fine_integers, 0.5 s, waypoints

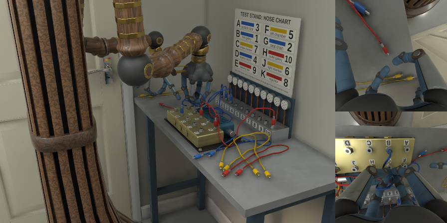R 447 55 959, -1 15 -99, 71 70 10, 8, tips 0 -13 178, 13 1 179, 0 14 179, -14 0 179. L 396 375 889, 0 0 -100, -91 -42 0, 18, tips 0 18 163, 146 0 158, 0 -19 162, -146 0 158. Camera -202 -1204 1485, 35 86 -38, 92 -39 -3
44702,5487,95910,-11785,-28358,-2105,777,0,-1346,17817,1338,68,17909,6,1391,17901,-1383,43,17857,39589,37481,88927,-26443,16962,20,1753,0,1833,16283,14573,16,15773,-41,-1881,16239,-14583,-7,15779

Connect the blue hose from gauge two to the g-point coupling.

44639,5488,94968,-11751,-28345,-2249,0,0,1555,15720,-3051,19,14390,40,-2728,14420,2879,8,14460,39703,37202,88540,-25841,18049,147,1727,0,1841,16295,14498,17,15787,-45,-1902,16249,-14507,-7,15814
